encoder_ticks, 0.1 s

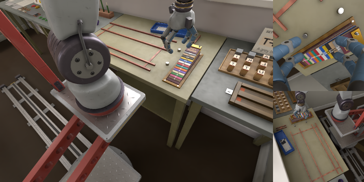R joints 18 16 134 0 30 16, 663 -115 869, 0 0 -100, 84 -55 0, 64, tips 19 -40 141, 18 40 141, -18 40 141, -18 -40 141. Torso joints 351. Base. Camera 175 -313 1225, 43 44 -78, 60 -79 -11
2249,2232,3573,2050,2386,2225,64,19,-40,141,18,40,141,-18,40,141,-18,-40,141,351,0,0,2048

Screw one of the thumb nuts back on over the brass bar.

2221,2212,3619,2049,2360,1969,64,19,-41,141,18,40,141,-18,41,142,-18,-40,142,351,0,0,2048
